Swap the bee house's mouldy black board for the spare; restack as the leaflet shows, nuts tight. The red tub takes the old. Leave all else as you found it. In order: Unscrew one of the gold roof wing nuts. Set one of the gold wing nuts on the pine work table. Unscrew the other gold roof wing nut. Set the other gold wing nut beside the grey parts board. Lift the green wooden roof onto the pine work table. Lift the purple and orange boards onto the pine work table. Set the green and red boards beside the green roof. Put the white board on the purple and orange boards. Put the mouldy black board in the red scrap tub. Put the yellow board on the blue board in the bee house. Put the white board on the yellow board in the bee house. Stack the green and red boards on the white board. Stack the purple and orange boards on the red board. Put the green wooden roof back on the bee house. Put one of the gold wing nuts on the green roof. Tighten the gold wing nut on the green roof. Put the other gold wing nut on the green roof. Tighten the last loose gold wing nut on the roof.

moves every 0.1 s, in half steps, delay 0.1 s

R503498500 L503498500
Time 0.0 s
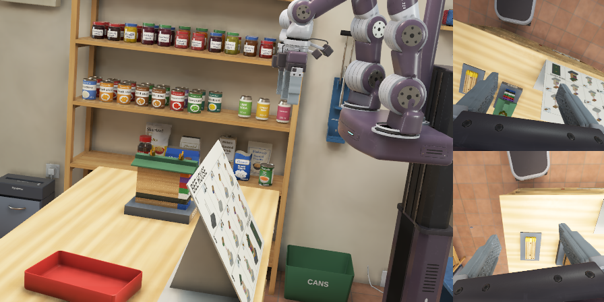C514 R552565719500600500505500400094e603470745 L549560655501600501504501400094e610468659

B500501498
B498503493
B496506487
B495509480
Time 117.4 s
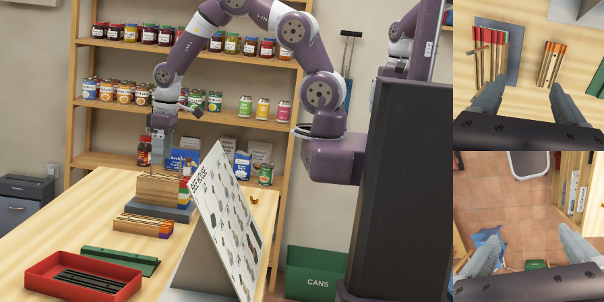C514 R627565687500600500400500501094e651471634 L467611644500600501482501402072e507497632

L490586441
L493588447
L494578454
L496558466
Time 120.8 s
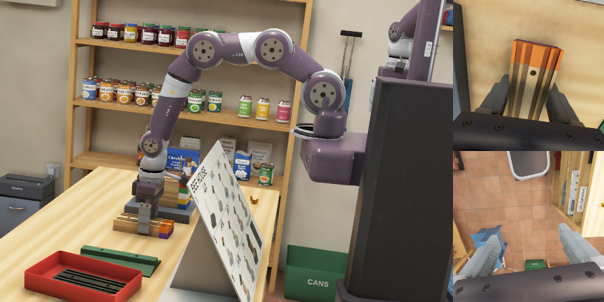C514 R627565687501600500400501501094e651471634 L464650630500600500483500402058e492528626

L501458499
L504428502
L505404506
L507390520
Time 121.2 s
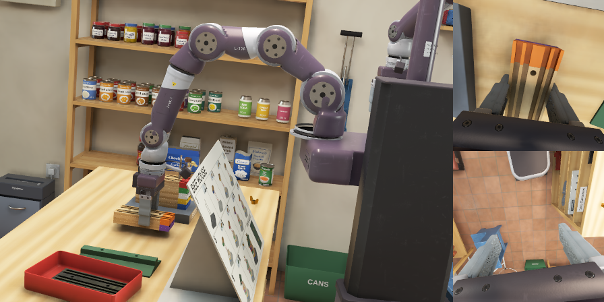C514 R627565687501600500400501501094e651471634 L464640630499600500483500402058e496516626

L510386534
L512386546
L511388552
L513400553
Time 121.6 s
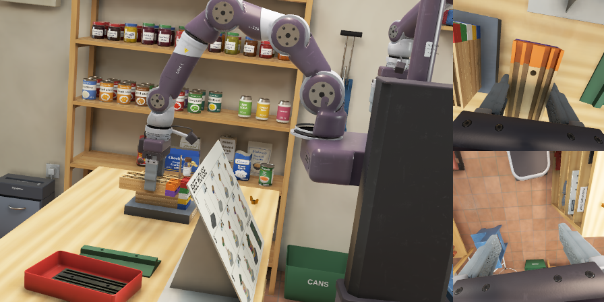C514 R627565687501600500400501501094e651471634 L466617637499600500483500402058e506499630

L513416553
L515438562
L515458573
L517480584
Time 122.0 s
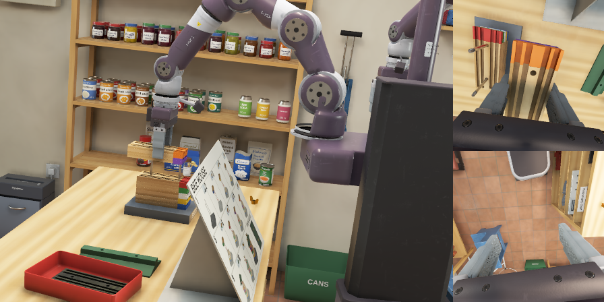C514 R627565687501600500400501501094e651471634 L469602650500600500483500402058e514491635

L517494587
L516502574
L514506557
L511512536
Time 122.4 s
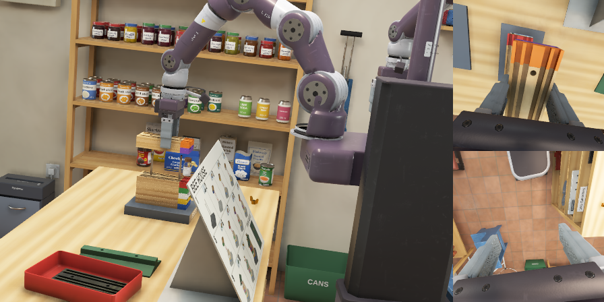C514 R627565687501600500400501501094e651471634 L472601666500600499483499402058e515493644

L505520517
L503514506
hold
hold
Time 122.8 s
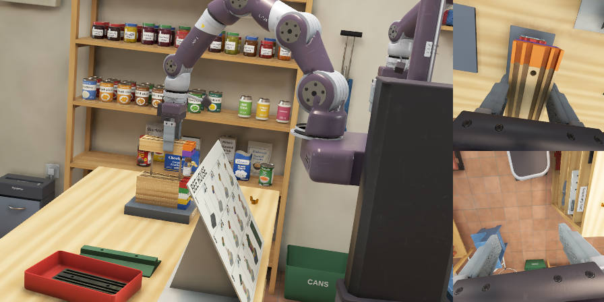C514 R627565687501600500400501501094e651471634 L472605670500600500483500402058e514496646

hold
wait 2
L502496496
hold
hold
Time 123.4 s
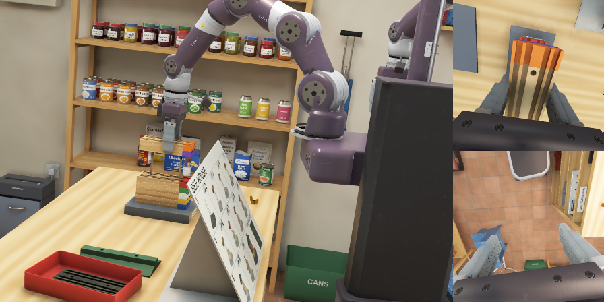C514 R627565687501600500400501501094e651471634 L472604670500600500483500402058e514495646

hold
L504500499
L504502499
L503504497
L501506499501498501500
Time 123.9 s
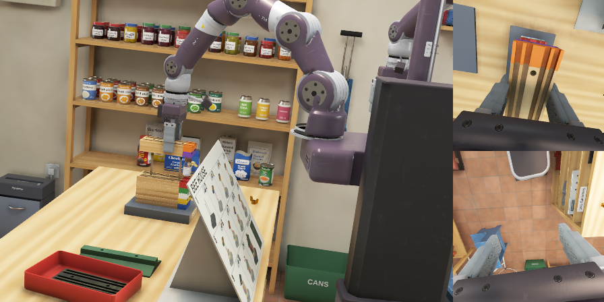C514 R627565687501600500400501501094e651471634 L473605670500600500483500402058e514496646

L501508499
L501508499
L501508499
L501508499
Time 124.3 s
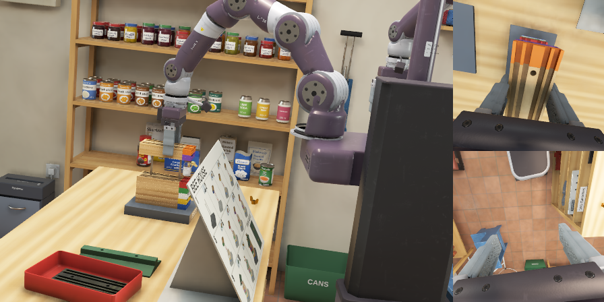C514 R627565687501600500400501501094e651471634 L473608670500600500483500401058e513497646

L503510497
L503510497
L503508497
L501508499
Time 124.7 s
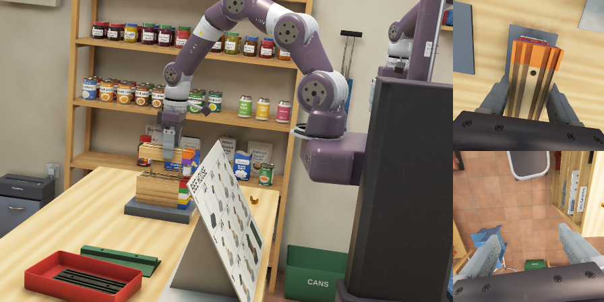C514 R627565687501600500400501501094e651471634 L473610669500600500483500401058e512499647

L501508499
L501508499
L503508497
L503510497
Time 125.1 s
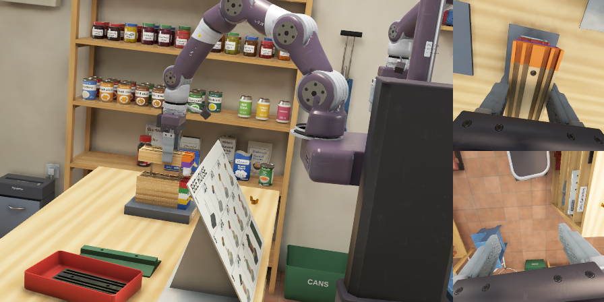C514 R627565687501600500400501501094e651471634 L473613670500600500483500401058e511500647

L501508499
L501504499
hold
hold
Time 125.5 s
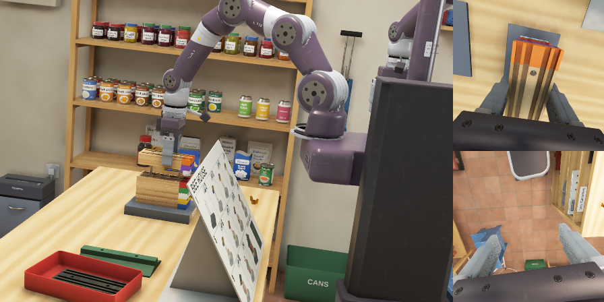C514 R627565687501600500400501501094e651471634 L473615670500600500483500401058e510502648

hold
L501510499
L501524499
L501534499
L501534499
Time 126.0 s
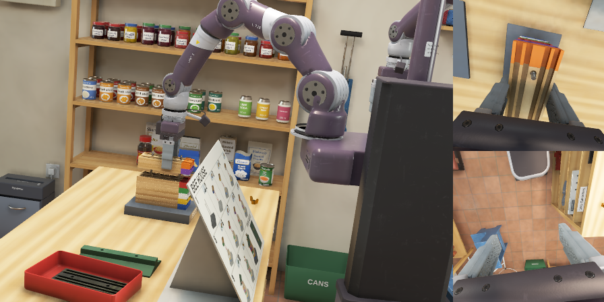C514 R627565687500600500400500501094e651471634 L472619670500600500483500401058e509505649

L501528499
L503518497
hold
L503502497
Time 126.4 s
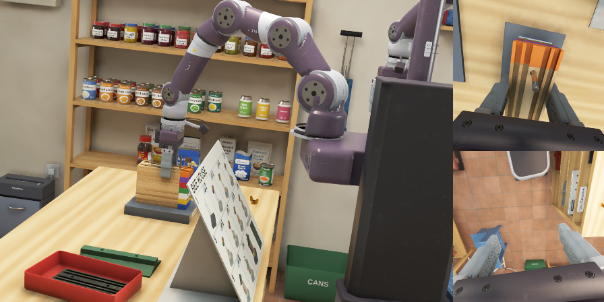C514 R627565687500600500400500501094e651471634 L472623670500600500483500401058e507508649

hold
hold
L501498499
hold
hold
hold
L501496499
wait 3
L503498497500500500515
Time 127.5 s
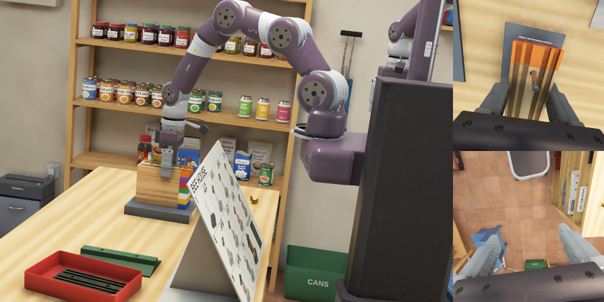C514 R627565687501600500400501501094e651471634 L472623670500600500483500401058e507508649

hold
hold
L501498499
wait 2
L501494499
L503476497
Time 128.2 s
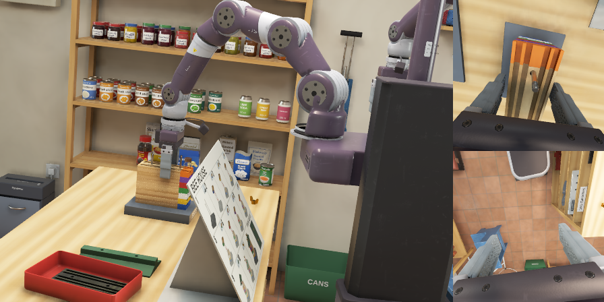C514 R627565687501600500400501501094e651471634 L472623670500600500483500401073e507508649

L503456497
L504434496
L505422493
L500428479
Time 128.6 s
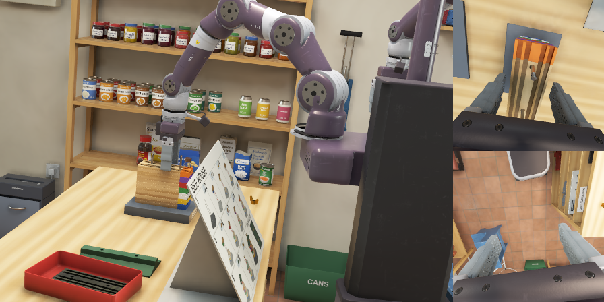C514 R627565687501600500400501501094e651471634 L473613669499600500483500401073e512499647

L495444462
L490470439
L486490419
L481508396
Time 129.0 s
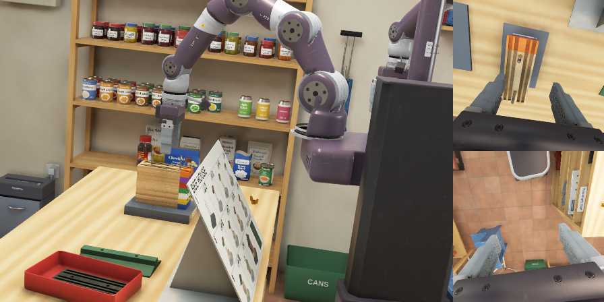C514 R627565687500600500400500501094e651471634 L471604660500600501483501401073e513494639

L479516379497500500500
L480528373
L480538373
L478546374
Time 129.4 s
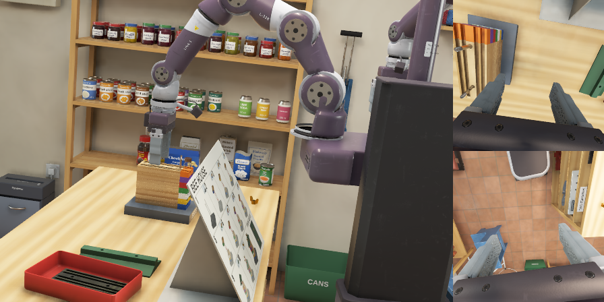C514 R627565687500600500400500501094e651471634 L466609636500600500483500401073e507496626

L478548374
L478548374
L480548376
L480548376
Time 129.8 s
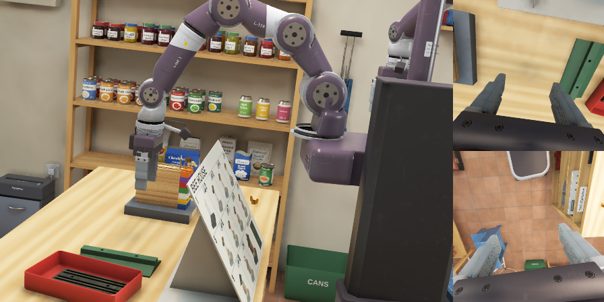C514 R627565687500600500400500501094e651471634 L461619610500600501483501401073e501505611

L478548377499502501500
L479544384
L483538400
L487528426
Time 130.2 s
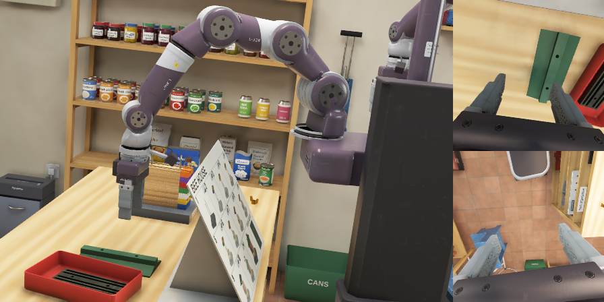C514 R627565687500600500400500501094e651471634 L456629586500600501482501402073e497516596

L494518452
L498508477
hold
hold
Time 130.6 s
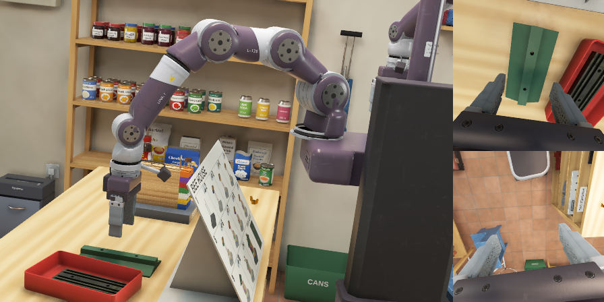C514 R627565686500600500400500501094e651471634 L454632577500600501482501402073e497520592

L501498501
hold
hold
L501498501
L501498504
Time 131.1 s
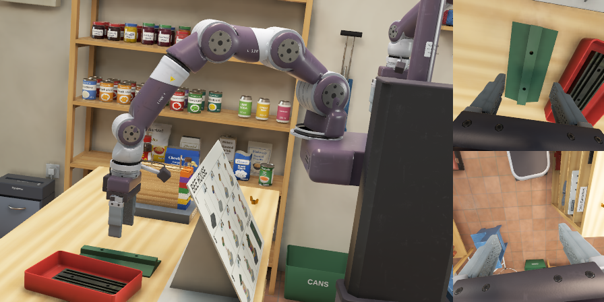C514 R627565687501600500400501501094e651471634 L454632577500600500482500402073e496520592

hold
hold
hold
L500512500500500500472
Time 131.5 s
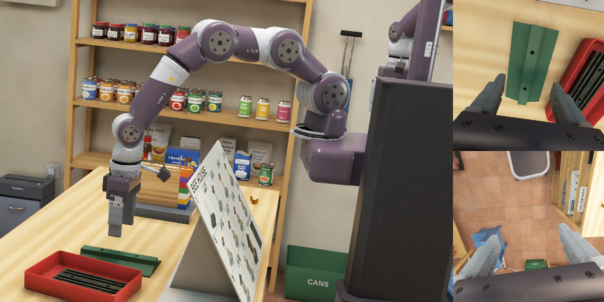C514 R627565687501600500400501501094e651471634 L454632578500600500482500402073e496520592

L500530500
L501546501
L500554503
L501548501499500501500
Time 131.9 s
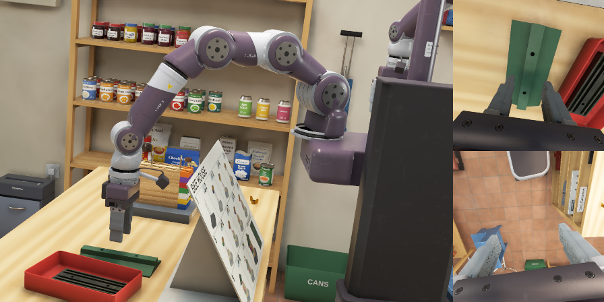C514 R627565687500600500400500501094e651471634 L454640578500600500482500402045e494528592

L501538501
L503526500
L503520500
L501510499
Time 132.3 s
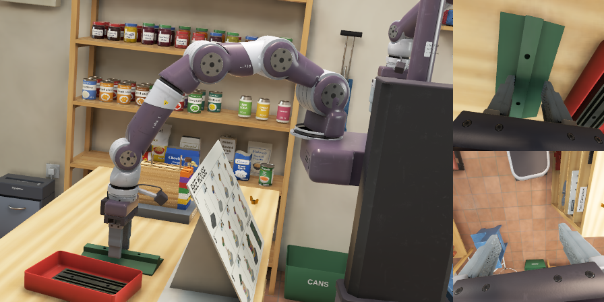C514 R627565687500600500400500501094e651471634 L454647578500600500482500402045e493533592

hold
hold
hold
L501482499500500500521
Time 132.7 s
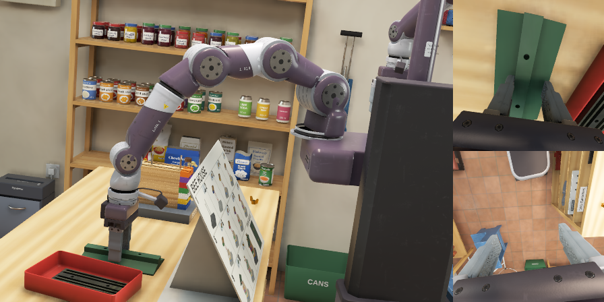C514 R627565687501600500400501501094e651471634 L454649578500600500482500402045e493534592

L501464499
L501444501
L504434502
L503436503
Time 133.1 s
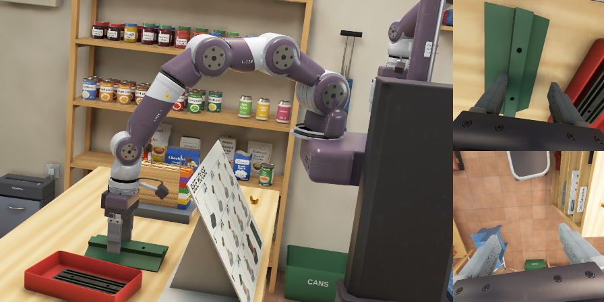C514 R627565687501600500400501501094e651471634 L454639578499600500482500402066e495525592

L504448504
L508466512499500499500
L512482516
L509492513
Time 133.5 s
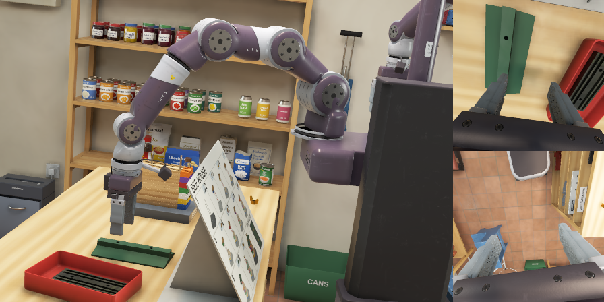C514 R627565687501600500400501501094e651471634 L455631580500600499482499402066e497519594

hold
hold
L503498500
L503498503500500500478
L509500516
